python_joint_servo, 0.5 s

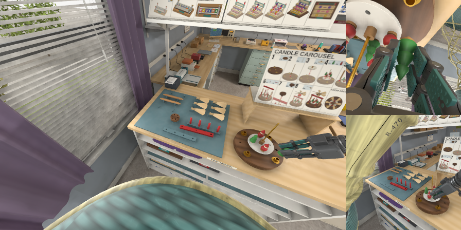R joints 155 38 -13 120 13 -43 53, 565 -347 151, 0 64 -77, -100 0 0, 23. Torso joints 670. Camera 124 29 659, 64 26 -72, 38 -93 0
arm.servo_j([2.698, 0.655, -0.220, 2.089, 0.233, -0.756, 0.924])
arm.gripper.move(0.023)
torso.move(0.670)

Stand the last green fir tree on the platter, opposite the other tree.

arm.servo_j([2.553, 0.656, -0.100, 1.979, 0.310, -0.675, 1.001])
arm.gripper.move(0.010)
torso.move(0.671)
